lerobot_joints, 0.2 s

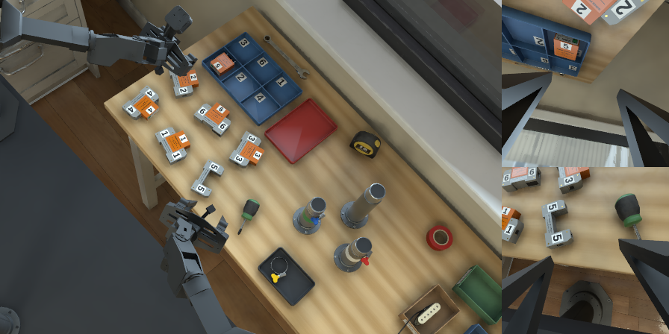R joints 71 -1 123 -50 43 -92, 289 -139 96, 62 20 -76, 29 -96 -1, 66. L joints 39 17 95 -44 38 66, 534 201 122, 71 -2 -71, 3 100 0, 66. Camera -3 -383 1352, 33 19 -93, 71 -70 11
{"right_j1.pos": 70.6, "right_j2.pos": -1.0, "right_j3.pos": 123.2, "right_j4.pos": -50.3, "right_j5.pos": 42.7, "right_j6.pos": -92.1, "right_grip.pos": 99, "left_j1.pos": 38.7, "left_j2.pos": 17.1, "left_j3.pos": 95.0, "left_j4.pos": -44.1, "left_j5.pos": 37.8, "left_j6.pos": 65.6, "left_grip.pos": 99}

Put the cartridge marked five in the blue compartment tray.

{"done": true}
